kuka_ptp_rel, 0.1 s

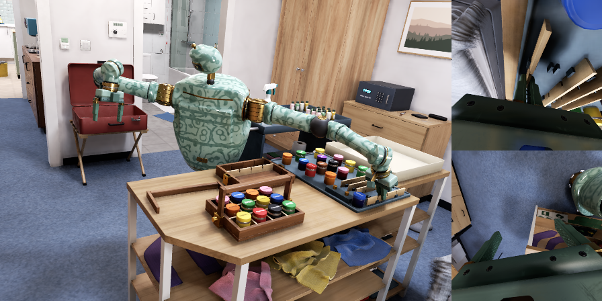R joints 126 70 -87 117 142 -123 19, 471 -331 183, 20 1 -98, -93 31 -19, 110. L joints 108 80 -106 33 107 -104 -52, 298 832 29, -34 29 -89, -64 -77 0, 4. Torso joints 206. Base. Camera 1683 563 617, -90 -26 -35, -31 94 10

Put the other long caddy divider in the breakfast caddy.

R: PTP_REL {A1 -0.10, A2 -0.09, A3 -0.02, A4 -0.13, A5 -0.10, A6 0.06, A7 -0.09}
L: PTP_REL {A1 3.14, A2 0.93, A3 2.06, A4 1.27, A5 -1.22, A6 -3.42, A7 0.97}
L: GRIP(0.3)
